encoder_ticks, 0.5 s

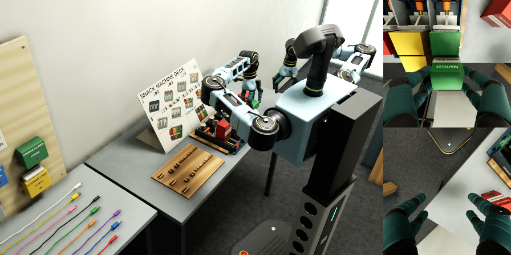R joints 120 86 -117 128 93 -91 -11, 364 -330 965, 0 0 -100, 61 80 0, 76, tips 18 -46 131, 19 46 131, -19 45 131, -19 -46 131. L joints 94 -1 -91 79 -74 90 1, 381 -103 973, -20 -4 -98, 19 -98 0, 52, tips 19 34 131, 19 -35 131, -19 -34 131, -19 34 131. Torso joints 680. Base. Camera -464 1039 1948, 58 -52 -63, -67 -75 1
3410,3026,721,3502,3112,1011,1919,76,18,-46,131,19,46,131,-19,45,131,-19,-46,131,3120,2033,1014,2942,1209,3068,2060,52,19,34,131,19,-35,131,-19,-34,131,-19,34,131,680,0,0,2048

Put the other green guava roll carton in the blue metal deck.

3410,3027,721,3502,3111,1011,1919,76,18,-46,131,19,46,131,-19,46,131,-19,-46,131,3084,2030,983,2929,1180,3034,2040,37,19,26,130,19,-21,129,-19,-21,129,-19,21,129,680,0,0,2048
